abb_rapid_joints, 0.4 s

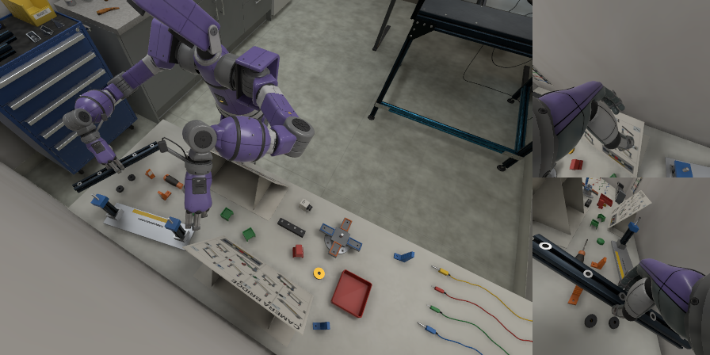R joints 60 47 -28 94 83 -81 -43, 501 -219 144, 0 0 -100, 36 93 0, 24, tips 15 28 124, 23 68 125, 6 68 125, -10 43 55. L joints 119 57 -70 98 63 -94 84, 576 299 400, 20 -24 -95, -72 -69 2, 54, tips 15 -12 124, 23 -81 125, 7 -81 125, -10 -40 66. Torso joints 461. Base. Camera 725 619 1063, -45 -25 -85, -50 87 1
T_ROB_R: MoveAbsJ [60.3,46.8,-28.3,94.4,82.5,-81.1,-43.0], vmax, fine, tool0;
T_ROB_R: g_MoveTo 24.4;
T_ROB_R: Set_thumb [15.4,28.1,124.3];
T_ROB_R: Set_index [23.5,67.5,125.4];
T_ROB_R: Set_middle [6.0,67.5,125.3];
T_ROB_R: Set_ring [-9.9,43.5,55.5];
T_ROB_L: MoveAbsJ [119.4,57.5,-70.4,98.4,63.1,-94.1,84.1], vmax, fine, tool0;
T_ROB_L: g_MoveTo 53.9;
T_ROB_L: Set_thumb [14.9,-12.3,124.3];
T_ROB_L: Set_index [23.3,-81.1,125.1];
T_ROB_L: Set_middle [6.6,-81.2,125.4];
T_ROB_L: Set_ring [-9.8,-39.9,65.7];
Set_torso [460.7];
Set_base [0.0,0.0,0.0];

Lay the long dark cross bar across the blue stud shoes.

T_ROB_R: MoveAbsJ [72.0,36.8,-33.9,98.9,65.5,-83.1,-8.8], vmax, fine, tool0;
T_ROB_R: g_MoveTo 9.6;
T_ROB_R: Set_thumb [16.3,47.7,118.5];
T_ROB_R: Set_index [22.5,56.4,122.5];
T_ROB_R: Set_middle [6.0,57.5,122.3];
T_ROB_R: Set_ring [-9.9,43.6,55.5];
T_ROB_L: MoveAbsJ [119.4,57.6,-70.4,98.4,63.2,-94.0,84.1], vmax, fine, tool0;
T_ROB_L: g_MoveTo 53.6;
T_ROB_L: Set_thumb [14.8,-12.5,124.3];
T_ROB_L: Set_index [23.3,-81.0,125.1];
T_ROB_L: Set_middle [6.6,-81.0,125.4];
T_ROB_L: Set_ring [-9.8,-40.2,65.3];
